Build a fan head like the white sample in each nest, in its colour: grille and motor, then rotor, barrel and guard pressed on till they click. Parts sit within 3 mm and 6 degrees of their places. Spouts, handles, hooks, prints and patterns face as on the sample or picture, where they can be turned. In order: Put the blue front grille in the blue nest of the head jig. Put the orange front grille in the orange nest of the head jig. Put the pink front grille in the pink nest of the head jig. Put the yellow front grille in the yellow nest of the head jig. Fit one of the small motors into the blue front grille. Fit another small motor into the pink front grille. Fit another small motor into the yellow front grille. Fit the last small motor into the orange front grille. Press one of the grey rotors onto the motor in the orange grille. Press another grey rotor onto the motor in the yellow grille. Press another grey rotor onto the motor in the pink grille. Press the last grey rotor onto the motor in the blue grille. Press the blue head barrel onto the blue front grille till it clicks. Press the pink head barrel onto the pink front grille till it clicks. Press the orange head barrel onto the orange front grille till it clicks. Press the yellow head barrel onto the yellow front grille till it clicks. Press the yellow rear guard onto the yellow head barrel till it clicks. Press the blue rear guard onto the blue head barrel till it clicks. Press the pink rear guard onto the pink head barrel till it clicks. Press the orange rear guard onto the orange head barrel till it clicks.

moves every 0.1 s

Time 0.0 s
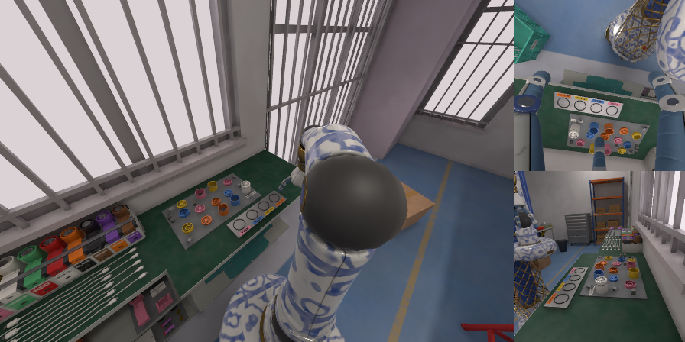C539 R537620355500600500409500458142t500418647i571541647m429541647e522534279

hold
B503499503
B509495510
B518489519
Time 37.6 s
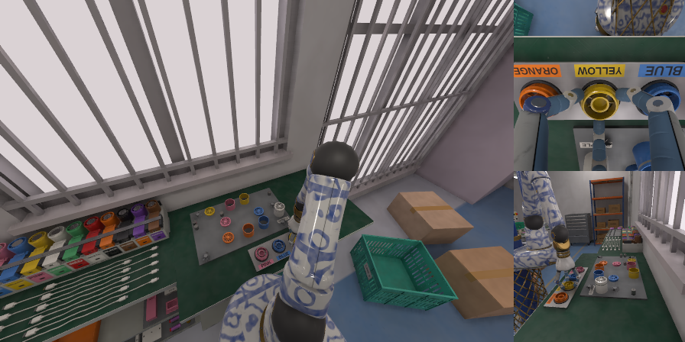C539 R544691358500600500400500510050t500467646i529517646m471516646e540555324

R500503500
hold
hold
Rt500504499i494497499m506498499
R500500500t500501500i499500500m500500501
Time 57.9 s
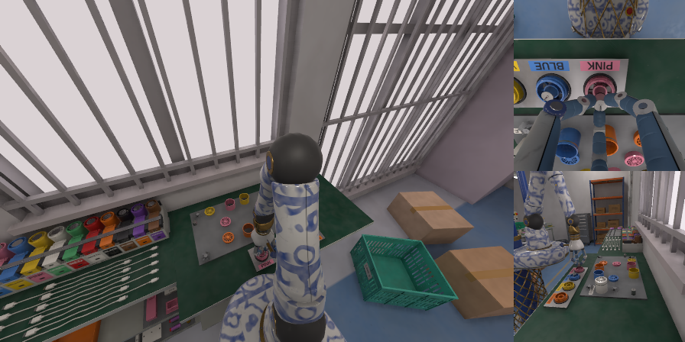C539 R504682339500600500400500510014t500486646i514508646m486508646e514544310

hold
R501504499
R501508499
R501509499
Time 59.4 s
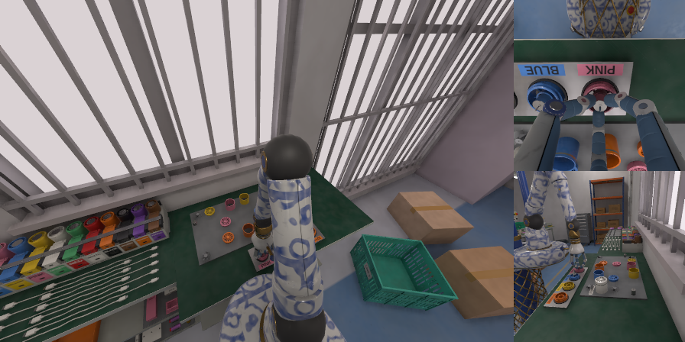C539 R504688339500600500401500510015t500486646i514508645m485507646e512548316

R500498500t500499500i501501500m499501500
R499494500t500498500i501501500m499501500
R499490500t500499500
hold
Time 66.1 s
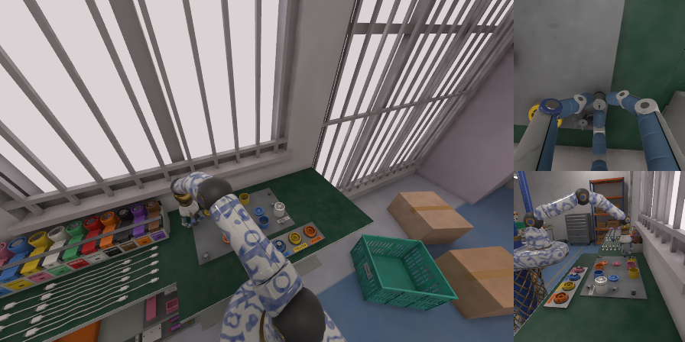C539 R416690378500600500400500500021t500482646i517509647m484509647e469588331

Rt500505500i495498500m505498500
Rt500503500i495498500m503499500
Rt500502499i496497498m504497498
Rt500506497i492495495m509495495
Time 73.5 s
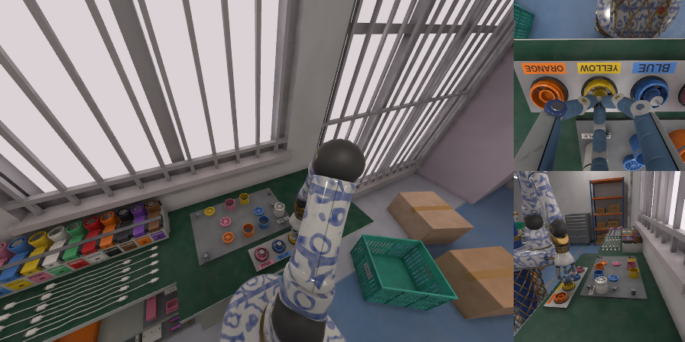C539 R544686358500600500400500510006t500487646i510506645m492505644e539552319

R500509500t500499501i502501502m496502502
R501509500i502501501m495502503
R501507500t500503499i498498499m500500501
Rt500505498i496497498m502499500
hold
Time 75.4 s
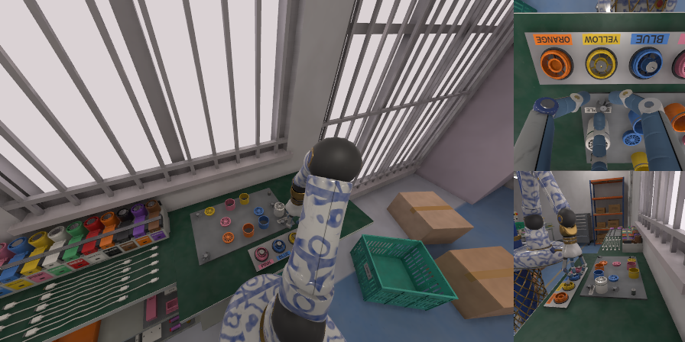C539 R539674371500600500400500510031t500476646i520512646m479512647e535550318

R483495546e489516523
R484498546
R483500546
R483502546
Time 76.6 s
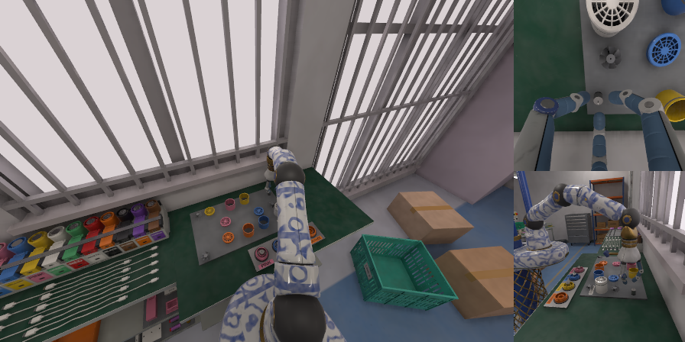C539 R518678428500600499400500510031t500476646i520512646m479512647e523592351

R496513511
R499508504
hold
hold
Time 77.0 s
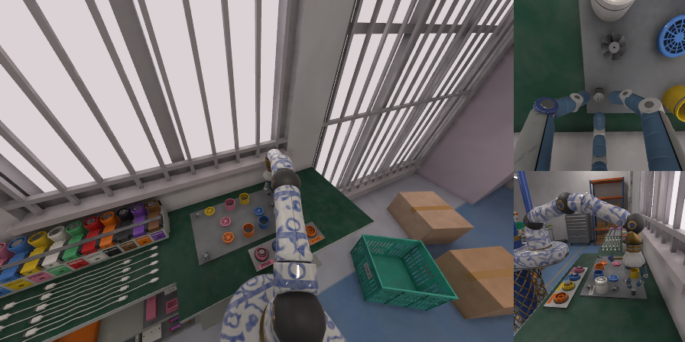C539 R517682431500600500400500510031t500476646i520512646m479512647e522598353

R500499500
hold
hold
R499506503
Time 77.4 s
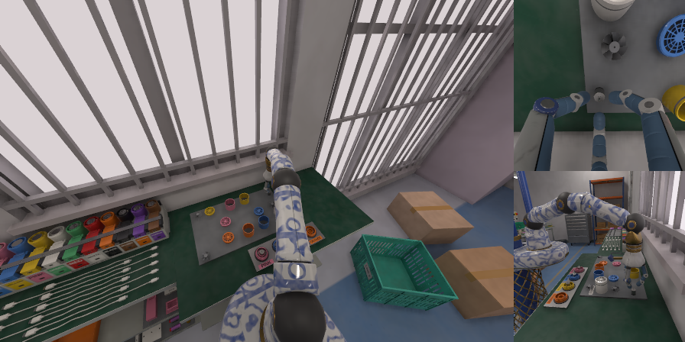C539 R517682431500600500400500510031t500476646i520512646m479512647e522598353

R498513505
R498516503
R500514501
R501510500
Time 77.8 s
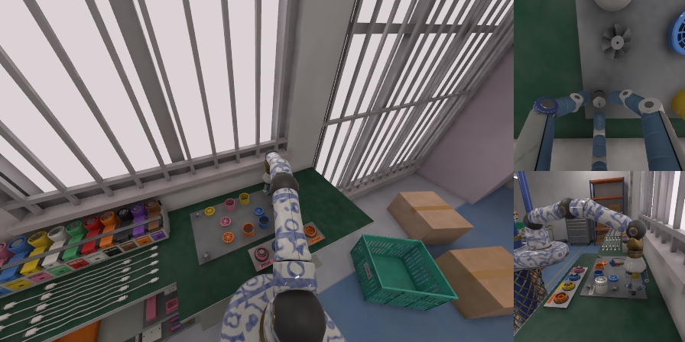C539 R517688432500600500400500510031t500476646i520512646m479512647e521604354

R500507500
hold
R500501500
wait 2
Rt500502500i499499500m503499500
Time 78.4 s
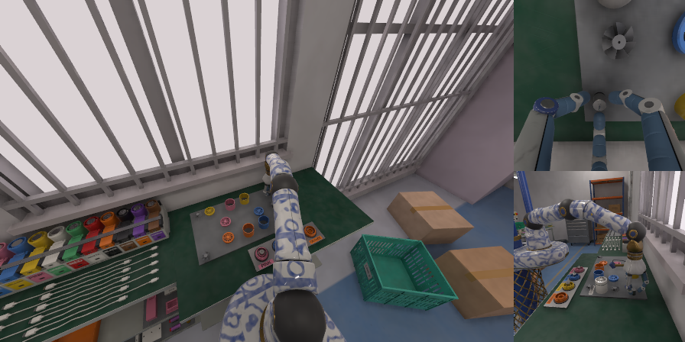C539 R517690432500600500400500510031t500476646i520512646m479512647e521605354

Rt500505500i497498500m505497500
hold
Rt500505500i497498500m505497499
Rt500505500i496498500m505497499
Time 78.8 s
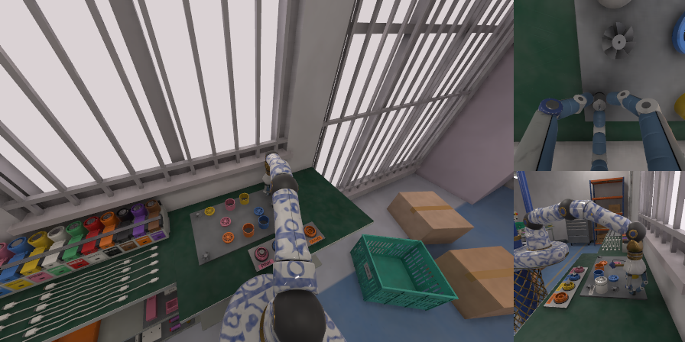C539 R517690432500600500400500510021t500482646i517510646m485509646e521605354

Rm504497500
Rt500505500i496498500m504498500
Rt500501499i499499499m501499499
Rt500504498i495497498m505497497
Rt500507496i491494495m509495494
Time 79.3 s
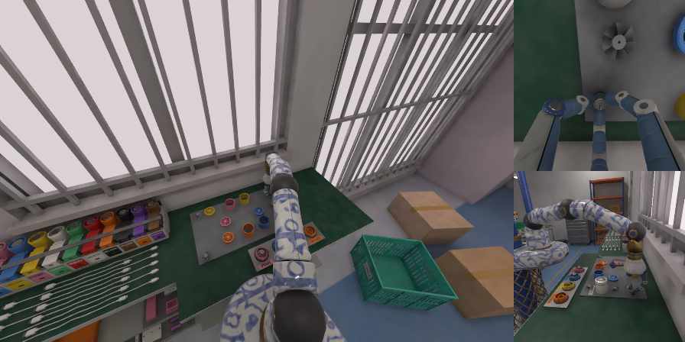C539 R517690432500600500400500510016t500484647i516509646m487508646e521605354

R500499500t500508496i489494494m511494494
R501493499i490494495
R502486497m509495495
R507478490
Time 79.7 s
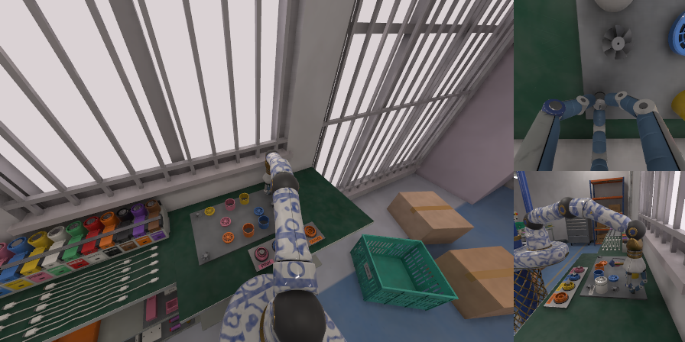C539 R517687431500600500400500510014t500485646i515508646m487507646e522602353

R513474482
R520474472
R526478465
R529483460
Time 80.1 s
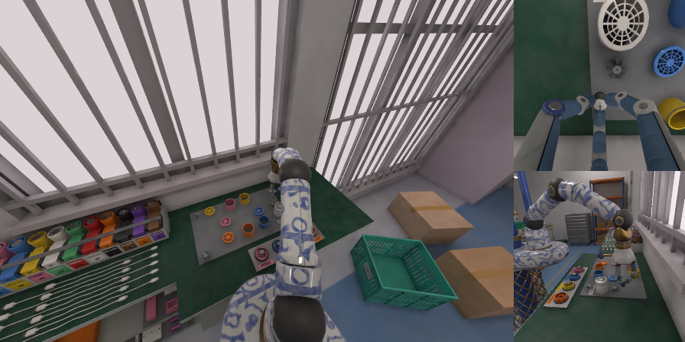C539 R525677421500600501400500510014t500485646i515508646m487507646e528581346

R530488459
R530491459
R531494458
R531496458
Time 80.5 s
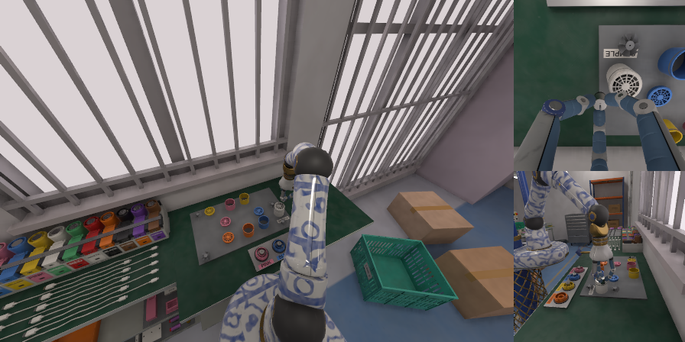C539 R538673403500600501400500510014t500485646i515508646m488507646e535565335

R530497458
R530498458
R531500459
R531504459
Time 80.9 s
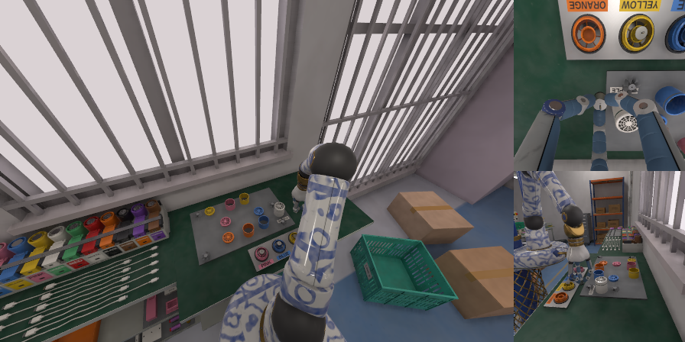C539 R552672385500600501400500510014t500485646i515508646m488507646e541556324

R530507459
R526512464
R521517471
R514518482
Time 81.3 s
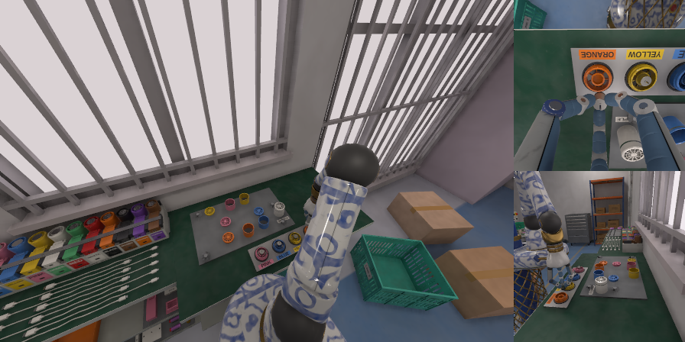C539 R563678369500600500400499510014t500485646i515508646m488507646e547554318

R507514492
R502508497
R500503500
hold
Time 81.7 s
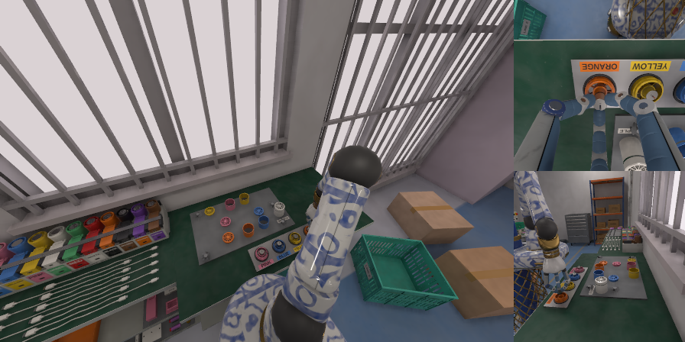C539 R565682367500600500400500510014t500485646i515508646m488507646e549556319

hold
R500504500
R500508500
R500509501
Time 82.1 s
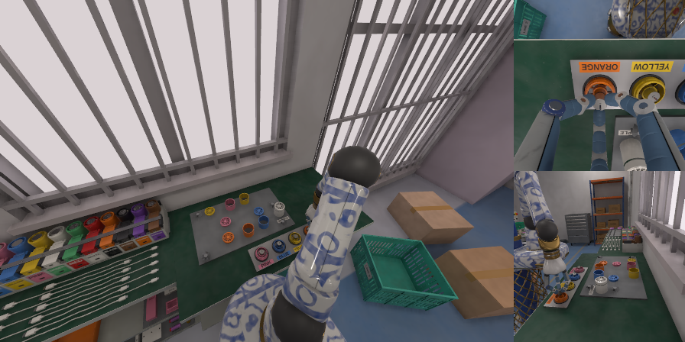C539 R565683367500600500400500510014t500485646i515508646m488507646e549557320

R499508501
R499507500
R500506499
R500505499
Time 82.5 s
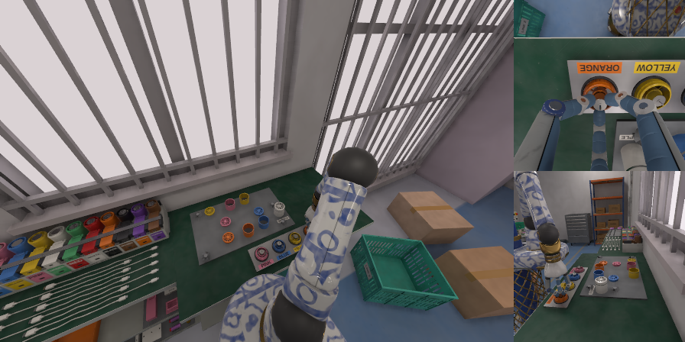C539 R565687367500600500400500510014t500485646i515508646m488507646e550558322

R500505500
R500504500
hold
hold
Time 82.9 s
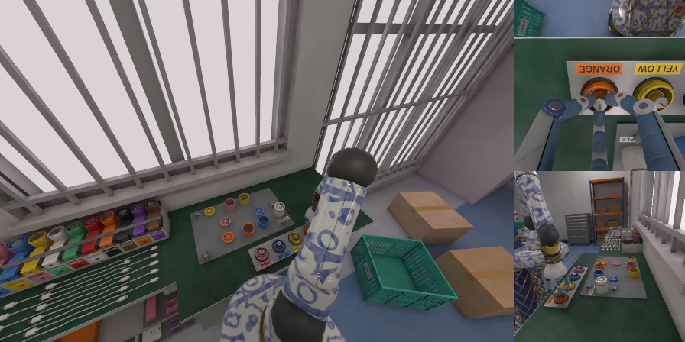C539 R565687367500600500400500510014t500485646i515508646m488507645e550559323

R500500500t500505498i492496496m507496497
R500499500t500502499i497499499m502499499
R500499500t500499500i501500500m499500500
R500498500t500499500i501501500m499501500
R500494500t500499500i501501500
R500490499
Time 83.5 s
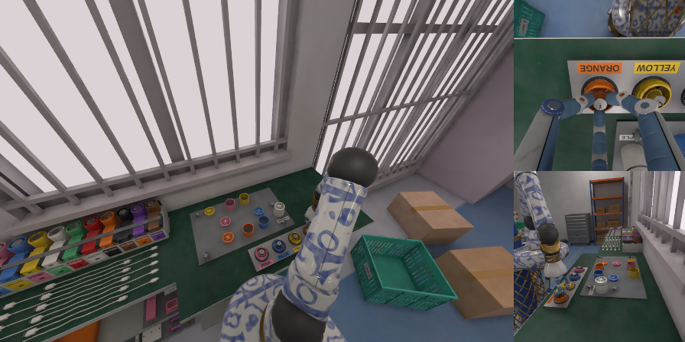C539 R565686367500600500400500510018t500483646i517510646m486508646e550558322

R499492499
Rt500499500m499501500
R500500500t500498500m498501500
hold
Rt500502501i498499501m501499501
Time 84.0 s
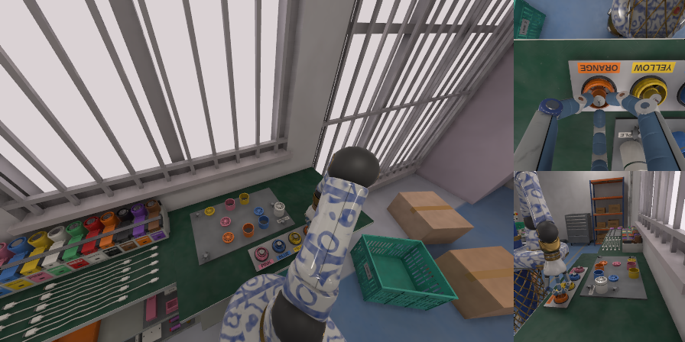C539 R564684367500600500400500510021t500482646i517510646m485509646e549557321

Rt500504501i497498501m503498501
Rt500504500i496497500
Rt500503498i496497498m503498498
Rt500501500i498499500m501499500
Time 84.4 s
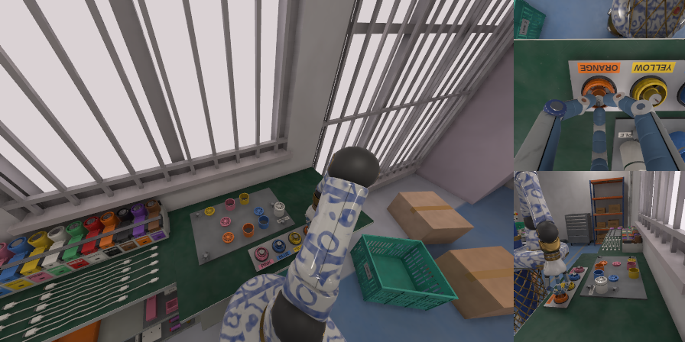C539 R564684367500600500400500510011t500486646i513507646m488507646e549557321

R500501500
R500503500
R500506500
R500508500
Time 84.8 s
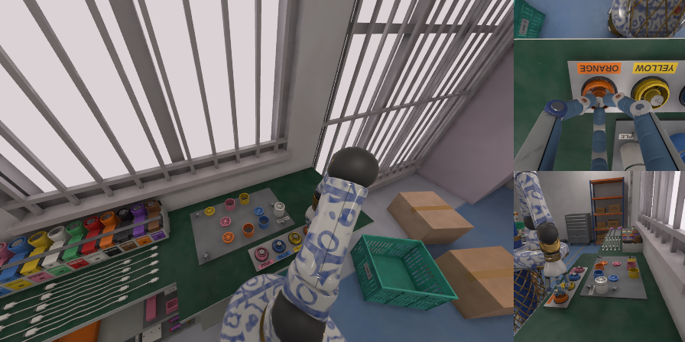C539 R565686367500600500400500510012t500486647i513507647m488507647e550558322

R500508500
R500507500
Ri499499499
Rt500499500
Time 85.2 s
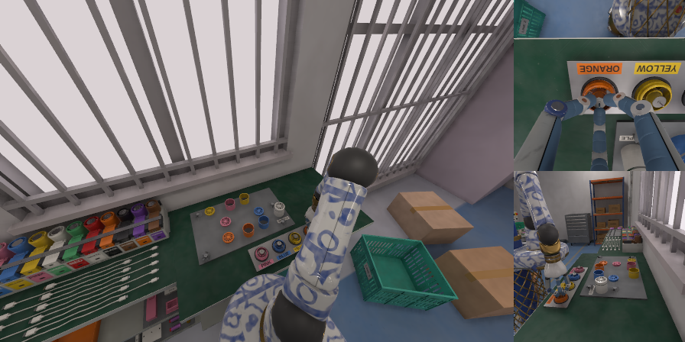C539 R565687367500600500400500510012t500486647i513508647m488507647e550558322

hold
hold
R500506499
Rt500502499i498498499
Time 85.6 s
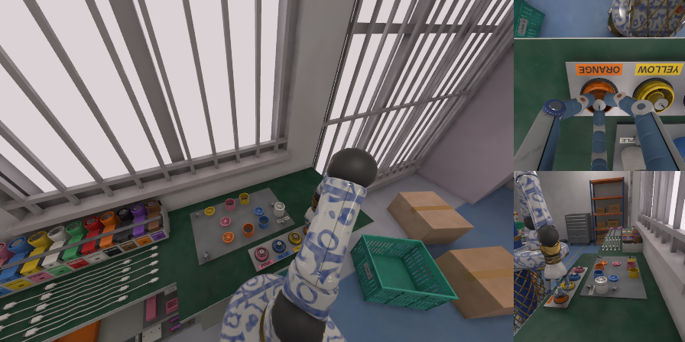C539 R564688367500600500400500510016t500484647i514508647m485508648e550559323

R500503500t500503499i497497499m503498499
R500501500m504498498
Rt500504499i496497499
Rm505498498
hold
R500504500t500505498i495497498m506497498
R500507500
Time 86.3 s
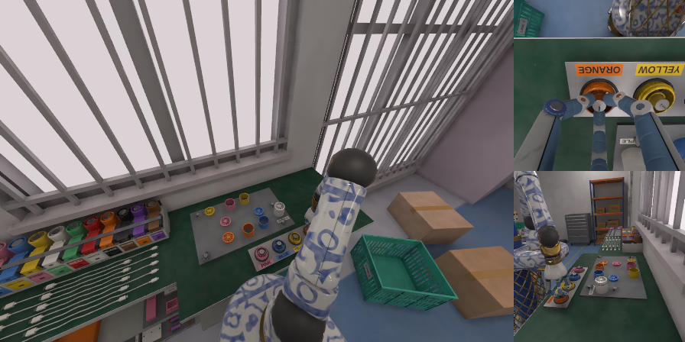C539 R565689367500600500400500510015t500484647i513507647m486508647e550560323

Rm506497497
Rt500505498
Ri495497498m506497497
Rt500506497
Ri494497498m507496497
R500506499
R500507499t500504499i496498499m505497498
Rt500505498i494497498m507496497
Rt500508496i490495495m510494494
Rt500510495i489494494m512493493
Rm512493494
R500506500t500507497i492495496m509495496
R500503500t500502499i497498499m503498499
R500500500t500499500i500500501m499500500
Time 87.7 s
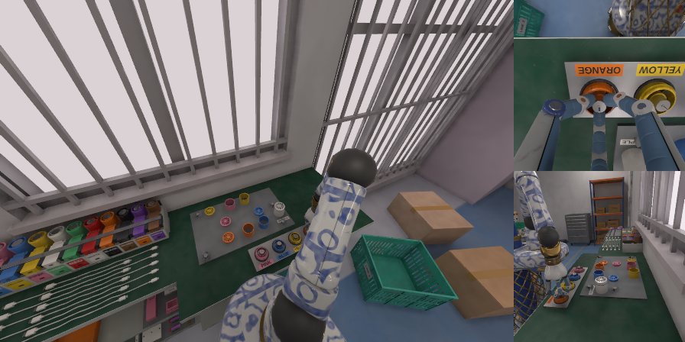C539 R565689367500600500400500510015t500485646i513507646m486508646e551560323

R500499500t500499500i501500500
R500498499m499500500
R500497499
R500497500m500501500
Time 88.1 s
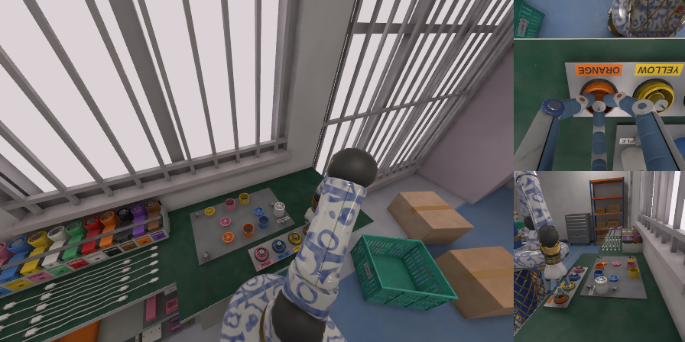C539 R564688367500600500400500510016t500484646i513508646m485508646e550559323

hold
hold
R500499500i501500501
hold
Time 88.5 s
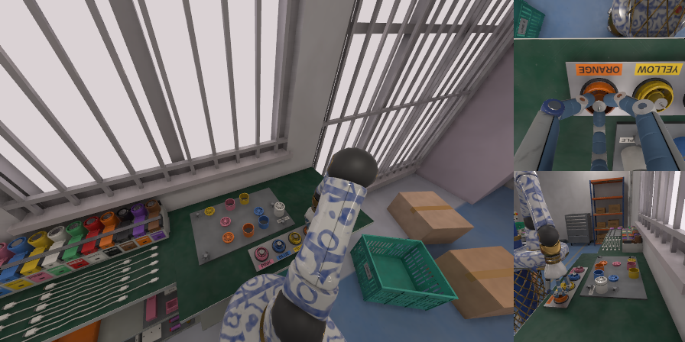C539 R564688367500600500400500510016t500484646i514508646m486508646e550559323

Rm499501500
hold
hold
R499501501
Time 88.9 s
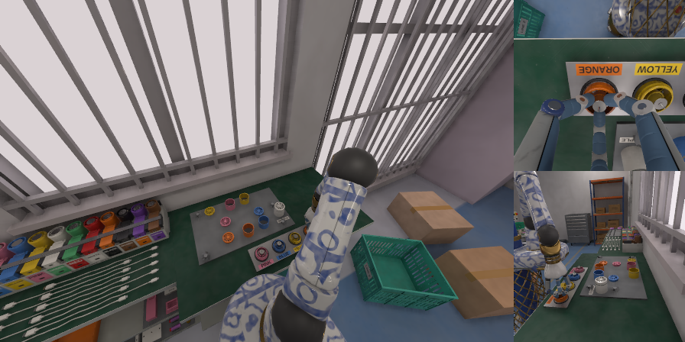C539 R564688367500600500400500510016t500483646i514508646m486509646e550559323

hold
R500502500m499500501
R500503500
R500503500i501499500
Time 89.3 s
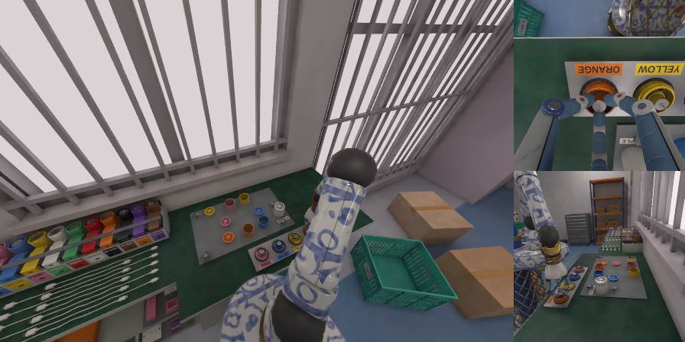C539 R564689367500600500400500510016t500483646i514508646m486508646e550559323

R500503500
Ri501500500m498501501
hold
Rt500499500
hold
R500501500t500503499i497498499m504498499
R500500500t500507497i492496496m509495495
Rt500510496i487493494m513493493
R500499500i487493493
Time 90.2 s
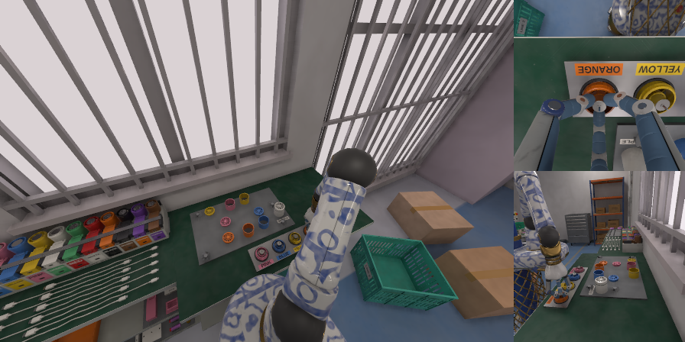C539 R564689367500600500400500510015t500485646i514507646m486507646e550560323

R500498500
R500497500m513493493
R500497500
hold
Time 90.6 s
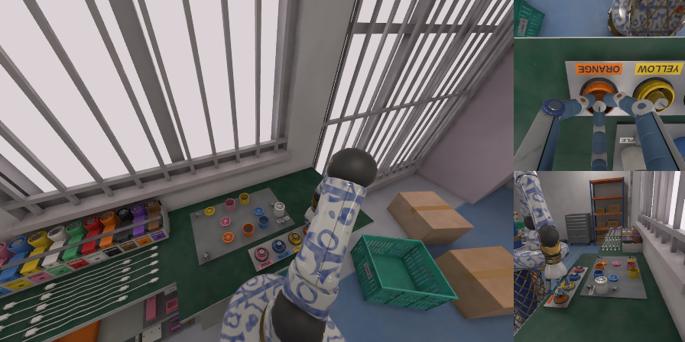C539 R564688367500600500400500510014t500485646i513507646m486507646e550559323

hold
hold
R500501500
R500502500
hold
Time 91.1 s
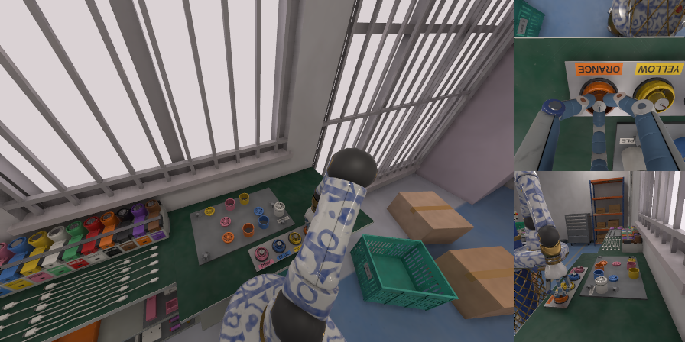C539 R564688367500600500400500510014t500485646i513507646m486507646e550559323

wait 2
Rt500505498i494496497m507497497
Rt500499500i499500500m501500500
Ri501501500m499500500
Rt500498500i501501500m498501500
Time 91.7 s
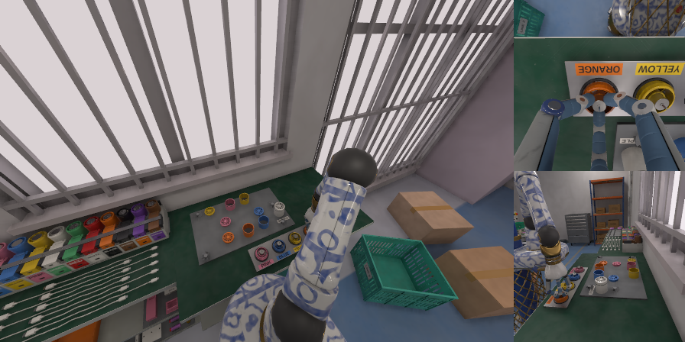C539 R564688367500600500400500510016t500483646i514508646m486508646e550559323

Rt500498500i502501500m498501500
Rt500497500i503502500m497502500
Rt500493500i507504500m493504500
Rt500492501i509505501m492505501
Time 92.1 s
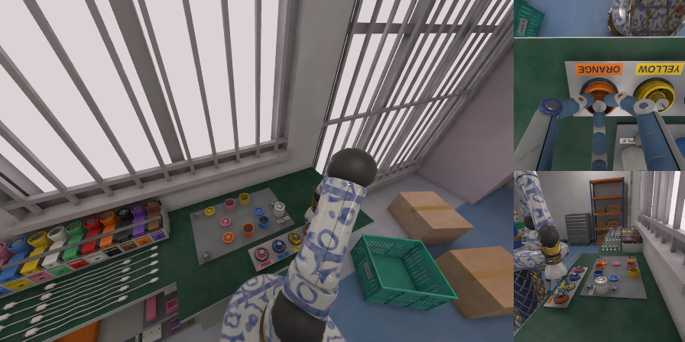C539 R564688367500600500400500510018t500482645i515508645m485508645e550559323

Rt500491502i510506502m491505502
Rt500492502i506504502m492505502
Ri505503502
Rt500493502i505503502
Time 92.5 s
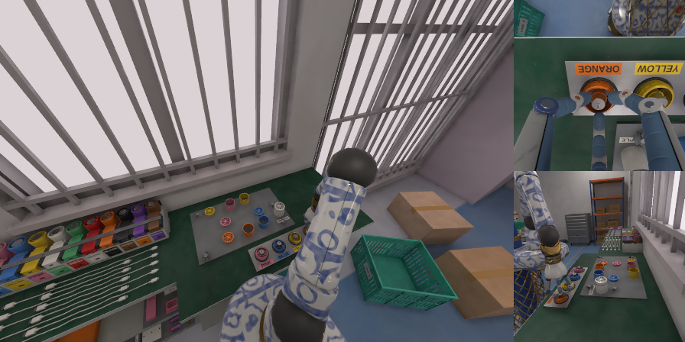C539 R564688367500600500400500510030t500478646i520511646m479512646e550559323

Rt500496501i503502501m497502501
Rt500505499i495497499m507496498
R500501500t500512496i489494496m514492495
R500501500t500513496i487492495m515492494
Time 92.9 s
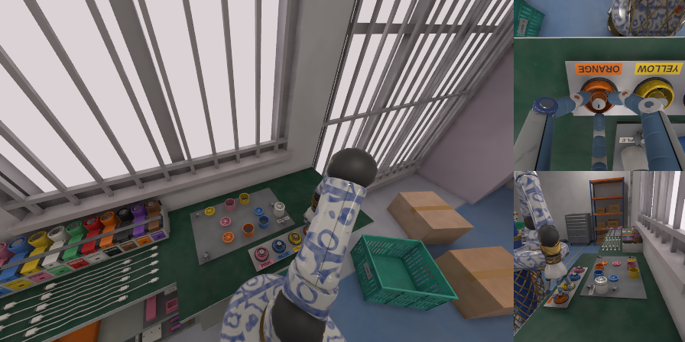C539 R564688367500600500400500510028t500477646i517510645m480512646e550559323

Rt500506498i495497498m508495497
Rt500493502i508504503m493504503
Rt500492503i510506504m491505504
Rt500488503i513508504m488507504
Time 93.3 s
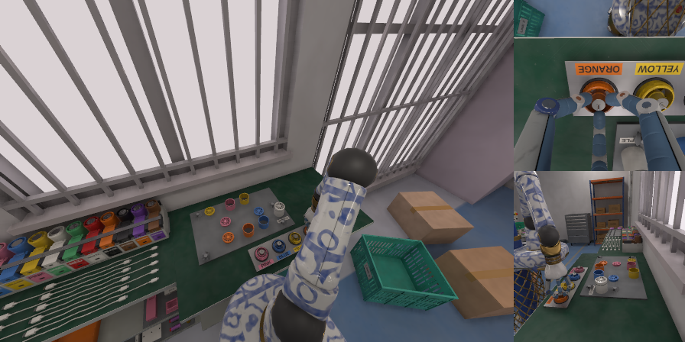C539 R564688367500600500400500510025t500479645i518510645m482510645e550559323

Rt500489502i509506502m490506502
Rt500488502i510506502m489506502
R500501500t500494500i504502500m493504501
Rt500500499i500500499m499500500
